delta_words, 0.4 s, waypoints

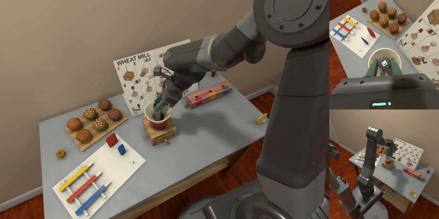R -38 548 454, -55 84 2, 3 0 100, 35. Base. Camera 764, -1 79 62, 100 1 0

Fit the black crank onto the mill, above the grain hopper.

R down 10 tipaway 0 close 10 B500500500
